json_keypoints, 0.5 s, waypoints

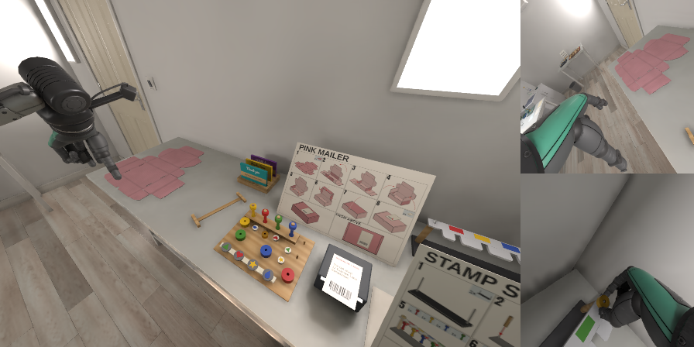R 453 -717 128, 1 0 -100, -17 -99 0, 9, tips 12 29 125, 15 61 125, 7 44 64, -10 41 57, -22 41 52. L 427 452 327, 1 0 -100, -42 -91 -1, 96, tips 15 12 123, 24 -106 124, 6 -107 125, -10 -40 66, -21 -39 59. Base. Head 9 31. Camera 121 14 569, 80 13 -58, 15 -99 -1
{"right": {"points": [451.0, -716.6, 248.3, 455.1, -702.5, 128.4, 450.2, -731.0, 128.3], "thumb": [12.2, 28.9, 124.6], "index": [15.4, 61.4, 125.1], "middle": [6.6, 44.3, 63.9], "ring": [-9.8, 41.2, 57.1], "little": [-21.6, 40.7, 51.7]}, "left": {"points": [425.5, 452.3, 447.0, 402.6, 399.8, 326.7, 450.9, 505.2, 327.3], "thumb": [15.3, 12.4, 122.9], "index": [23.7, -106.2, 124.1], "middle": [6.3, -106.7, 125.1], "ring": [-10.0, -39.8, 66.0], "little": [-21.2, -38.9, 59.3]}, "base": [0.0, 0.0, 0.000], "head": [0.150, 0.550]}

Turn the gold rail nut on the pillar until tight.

{"right": {"points": [451.5, -718.3, 247.0, 456.3, -708.3, 127.1, 449.6, -727.2, 126.9], "thumb": [17.3, 47.7, 118.7], "index": [17.5, 47.8, 120.5], "middle": [6.6, 45.3, 62.9], "ring": [-9.8, 42.2, 56.1], "little": [-21.3, 40.7, 51.3]}, "left": {"points": [425.6, 452.0, 447.8, 402.7, 399.4, 327.5, 450.9, 504.9, 328.1], "thumb": [17.1, 12.1, 122.5], "index": [23.8, -106.2, 124.2], "middle": [5.5, -106.3, 125.0], "ring": [-10.0, -39.9, 66.1], "little": [-21.0, -38.9, 59.3]}, "head": [0.148, 0.550]}
